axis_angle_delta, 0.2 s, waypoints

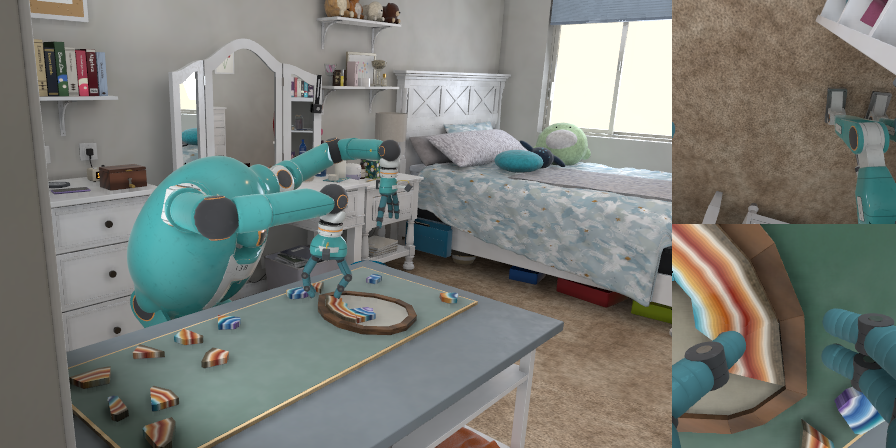R 477 -187 61, -5 -4 -100, -92 -39 6, 45, tips 0 -31 146, 12 30 147, -12 30 147. L 426 403 112, 0 1 -100, 0 -100 -1, 126, tips 0 75 145, 12 -74 147, -12 -74 147. Base. Camera 1046 -1390 575, -40 88 -25, 91 42 2

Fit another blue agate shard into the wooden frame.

right position: 0.1 0.3 0.0; rotation: -0.89 0.43 0.17 0.2; gripper: 4.5; thumb: 0.0 0.0 0.0; index: 0.0 0.0 0.0; middle: 0.0 0.1 0.0
left position: 0.1 0.3 -0.2; rotation: -0.92 0.38 0.02 0.2
base: 0.0 0.0 0.0
